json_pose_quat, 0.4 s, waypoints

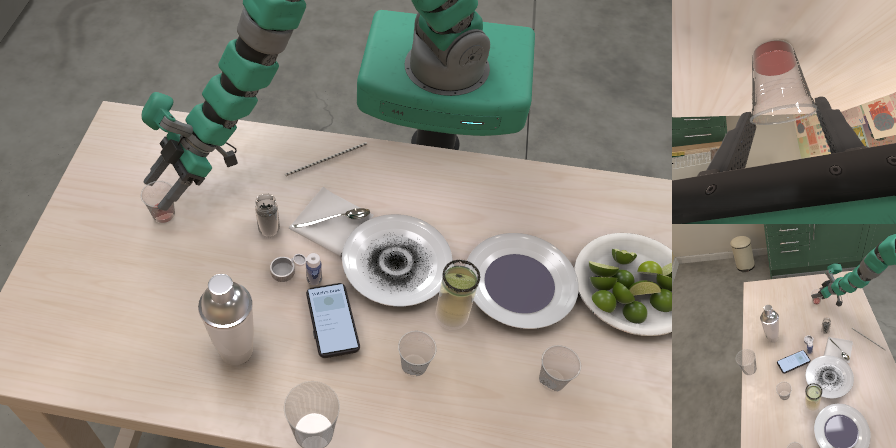R 469 -521 1013, 50 -56 -67, 75 66 1, 63. Camera 1307 2 2153, -58 -12 -80, -19 98 0
{"arm": {"position": [0.469, -0.521, 1.013], "rotation": [0.373, 0.376, 0.832, -0.165], "gripper": 0.063}}

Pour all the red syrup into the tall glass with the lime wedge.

{"arm": {"position": [0.470, -0.520, 1.013], "rotation": [0.373, 0.377, 0.832, -0.165], "gripper": 0.058}}
